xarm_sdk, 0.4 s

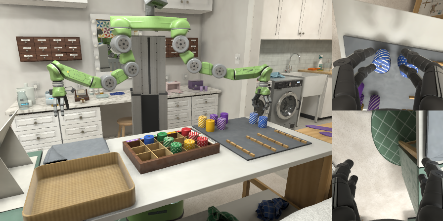R 178 -557 176, 0 0 -100, 100 1 0, 126, tips 18 -74 147, 18 74 147, -18 74 147, -18 -74 147. L 226 756 126, 0 -1 -100, 94 35 0, 50, tips 19 33 147, 18 -33 147, -18 -33 146, -18 34 147. Base. Camera 1569 -197 535, -94 19 -27, 20 98 -1
right.set_servo_cartesian([178.0, -557.4, 176.4, -179.9, -0.2, 90.8])
right.set_gripper_position(850)
right.move_thumb(18.4, -73.9, 146.7)
right.move_index(18.4, 73.7, 146.7)
right.move_middle(-18.4, 73.7, 146.7)
right.move_ring(-18.4, -73.7, 146.7)
left.set_servo_cartesian([225.9, 755.7, 125.8, -180.0, 0.3, 110.4])
left.set_gripper_position(337)
left.move_thumb(18.8, 33.0, 146.8)
left.move_index(18.4, -33.1, 146.7)
left.move_middle(-18.4, -32.9, 146.1)
left.move_ring(-18.4, 33.7, 146.6)
base.move(0.0, 0.0, 0.0)

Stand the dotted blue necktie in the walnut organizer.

right.set_servo_cartesian([177.7, -557.2, 176.6, -179.9, -0.1, 90.8])
right.move_thumb(18.4, -73.8, 146.7)
right.move_index(18.4, 73.6, 146.7)
right.move_middle(-18.4, 73.6, 146.7)
right.move_ring(-18.4, -73.6, 146.7)
left.set_servo_cartesian([226.5, 755.7, 125.8, -180.0, 0.1, 110.4])
left.set_gripper_position(334)
left.move_thumb(18.8, 32.7, 146.6)
left.move_index(18.4, -32.6, 146.3)
left.move_middle(-18.4, -32.5, 146.1)
left.move_ring(-18.4, 33.8, 146.6)
base.move(1.2, -1.1, -0.4)
